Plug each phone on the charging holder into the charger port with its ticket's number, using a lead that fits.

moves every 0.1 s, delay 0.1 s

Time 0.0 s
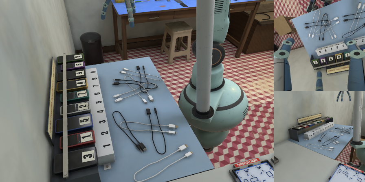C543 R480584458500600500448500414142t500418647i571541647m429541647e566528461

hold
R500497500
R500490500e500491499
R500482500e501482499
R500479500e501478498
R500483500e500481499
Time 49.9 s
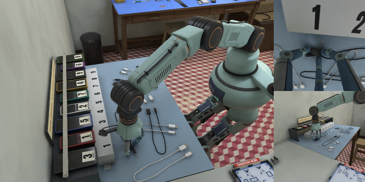C543 R489664358500600506515494599028t500463646i513506646m487506646e551581411

Rt500499500
Rt500500502
Rt500501503
R500499500t500502503
R500498500
R500496500
R500493500t500500499
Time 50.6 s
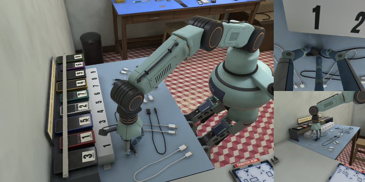C543 R489663358500600506515494599027t500464648i513506646m487506646e551581411

R500491500t500499498
R500491500i499500500
Rt500499499i499501500
Rm501501501
R500500500
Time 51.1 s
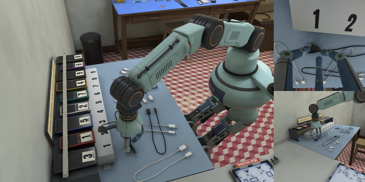C543 R489660358500600506515494599027t500463646i512507646m488507647e552579411

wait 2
R499503499502500499500
R498506499
R499508499502500499500
R500507500
R500507499500500500500
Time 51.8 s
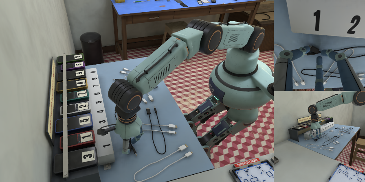C543 R489662358502600508515492599027t500463646i512507646m488507647e551584410

R499505499
hold
R500501500
hold
Rt500499501
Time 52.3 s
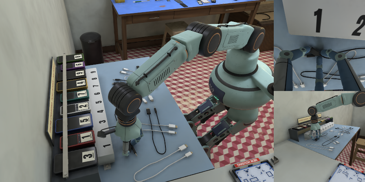C543 R489664357502600508515492599027t500463646i512507646m488507647e551585409

Ri495497500m506496499
hold
Ri494497499
Ri494497498m505497498
Rt500500499i492496496m508496496
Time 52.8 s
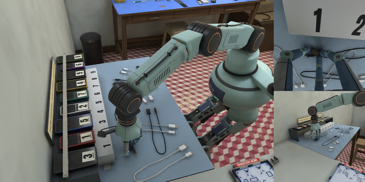C543 R489663357501600508515492599023t500462647i509505647m491505647e551585410

Ri491495495m511495494
Rt500501498i490495494m511496494
Rt500503499i489496494m512497494
Rt500504499i488498494m512498494
hold
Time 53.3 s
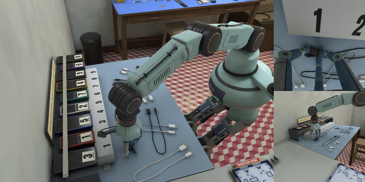C543 R489664357501600508515492599021t500462646i508503646m492503646e551585409

hold
hold
hold
R500498502492500501500t500502500i496499498m505499498
R501495503484500503500t500509499i488494493m512494493
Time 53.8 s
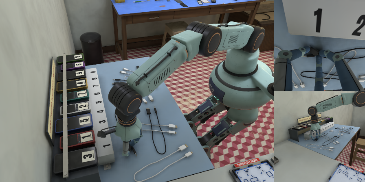C543 R489664357501600507515493599021t500462646i508504646m492503646e551585409

R501493506481500503500t500515496i480490486m520490486
R501493505482500503500t500515495i477489484m523489484
R500494505482500503500t500514496i477490485m523490485
R501495504481501503500
R501496504481501503500
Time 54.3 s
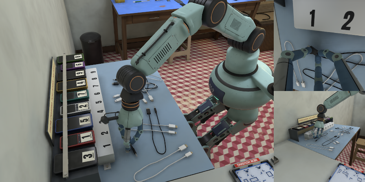C543 R489661358496596473514527595015t500468645i508500646m493500646e553564422

R500498504482500503500t500514495i476491484m524491484
R500499504482500503500t500515495
R500499504482500503500
R500500504484500503500
R500500503487500502500
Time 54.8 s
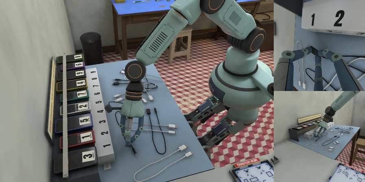C543 R489659359492582443512558581015t500468646i508500646m493500646e553556431

R500500501492500501500
hold
R500500499499500500500
R500500500
hold
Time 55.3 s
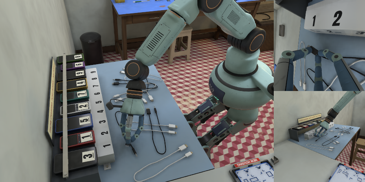C543 R489659360490575435511566574015t500468646i508500646m493500646e552556434

hold
Rt500508501m524490484
Rt500506502i483493490m518493489
Ri484494491
Rm517495490
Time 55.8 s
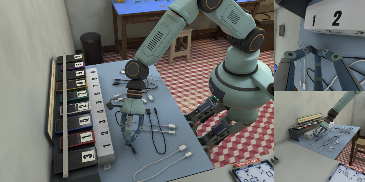C543 R489659360491575435511566574016t500467649i508498646m493498646e552556434

Rt500507500
Ri484496491
Rt500507500
hold
hold
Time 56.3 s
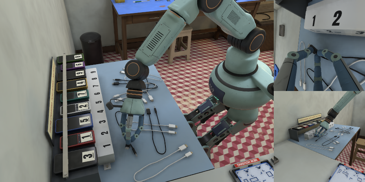C543 R489659360491575435511566574012t500473650i507497645m493497646e552556434

hold
Rt500512498
Rt500509499
Rt500506500
Rt500500501
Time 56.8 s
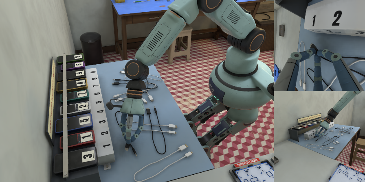C543 R489659360491575435511566574008t500479650i507497645m493497646e552556434

Rt500499501
Rm518497490
Ri484498491
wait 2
Rt500516494
hold
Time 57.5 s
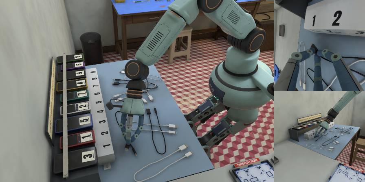C543 R489659360491575435511566574009t500478651i507497645m494497646e552556434

Rt500513495
Rt500503499
Rt500499501
Rt500498501i484497490m517497490
hold
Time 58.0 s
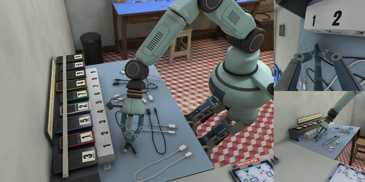C543 R489659360491575435511566574000t500488648i506499645m495498646e552556434

hold
Rt500505498
Rt500508497
Rt500509496
hold
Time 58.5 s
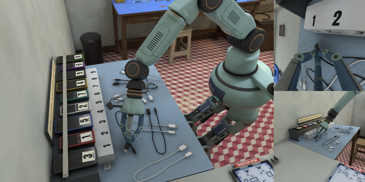C543 R489659360491575435511566574000t500488648i506499645m495498646e552556434

Rt500504498i497503500m504502499
Rt500507497i493500498m508500497
Ri493500497
Ri492498496
Rm509497495
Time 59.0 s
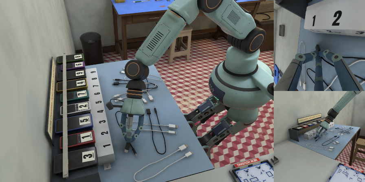C543 R489659360491575435511566574000t500492646i507502647m495501647e552556434

hold
hold
R500497499504492506500
R500495498507483512500
R500494498510476516500
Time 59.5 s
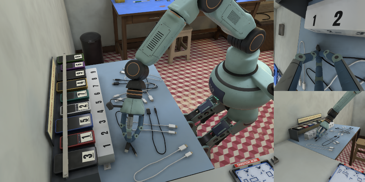C543 R489659360491576436506565576000t500492647i507503647m494502647e553556434

R500495498512473517500
R500495497513472518500
R501496497513472518500
R501496497514471517500
R501497497515471517500
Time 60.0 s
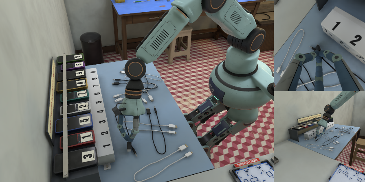C543 R489656359493586449450541576000t500492647i507503647m494502647e555555431

R501498497515471517500
R501498497515471516500
R501498497516472515500
R502499497516472515500
R502499497517471515500
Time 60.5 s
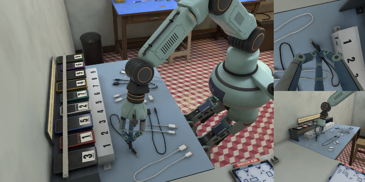C543 R489655358487594469410501543000t500492647i507503647m494502647e558555425

R502499498517472515500
R502499498518472514500
R502499497519472513500
R501500497519472513500
R501500498519472513500
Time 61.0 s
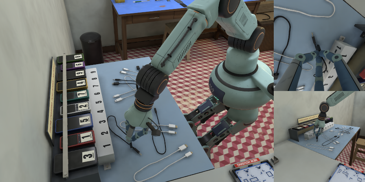C543 R490655357471595490406470486000t500492647i507503647m494502647e562556419

R502501498520472512500
R503501497521473512500
R502501498521473512500
R502501498521473511500
R502502499523473511500
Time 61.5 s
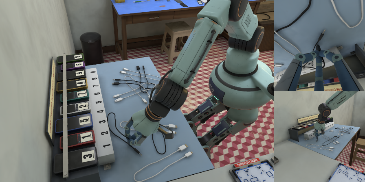C543 R490655357451587504436467431000t500492647i507503647m494502647e566556414

R501502499523474511500
R502502498523474510500
R502502499523474510500
R501502499523474510500
R501503499523474510500
